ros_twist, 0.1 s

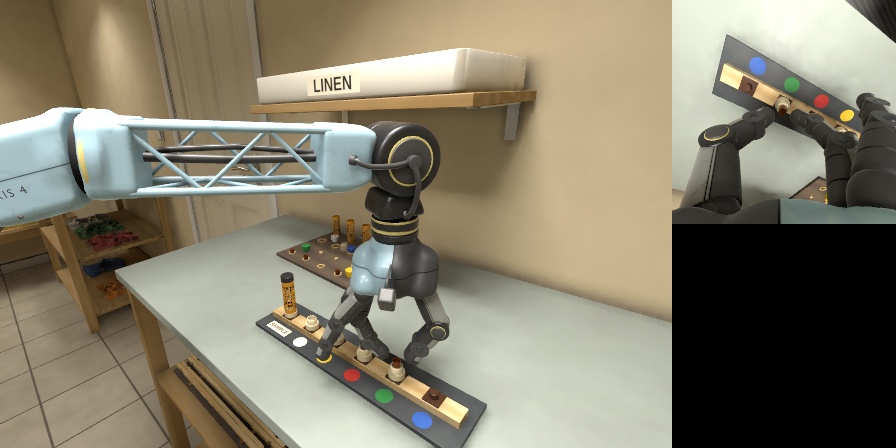R 631 -166 75, 1 0 -100, -66 75 -1, 20, tips 0 -25 176, 30 101 173, 0 19 178, -30 101 173. Camera 358 -481 416, 48 81 -33, 85 -52 -5

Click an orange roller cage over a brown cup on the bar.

twist: {linear: {x: 0.067, y: 0.131, z: 0.047}, angular: {x: 0.08, y: -0.17, z: 0.08}}
gripper: {position: 0.042}
thumb: {thumb_x: 0.000, thumb_y: -0.037, thumb_z: 0.000}
index: {index_x: 0.000, index_y: 0.033, index_z: -0.031}
middle: {middle_x: 0.000, middle_y: 0.033, middle_z: 0.000}
ring: {ring_x: 0.000, ring_y: 0.035, ring_z: -0.033}
